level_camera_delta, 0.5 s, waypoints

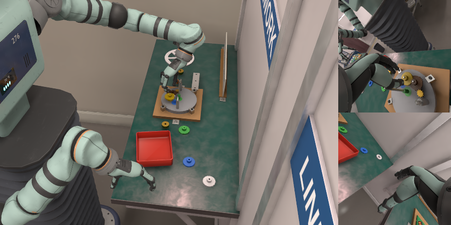R -90 765 513, 0 100 0, 100 0 3, 81, tips 13 -10 103, 18 89 104, 3 90 105. L 11 837 999, 0 100 0, 69 0 72, 25, tips 12 -20 104, 20 -58 105, 5 -58 105. Base. Camera 928, 0 70 72, 100 -1 0

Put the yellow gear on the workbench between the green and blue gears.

R500500500500500500500t500500500i500500500m500500500 L500527500501501500501t500499500i500500500m500501500 B500500500
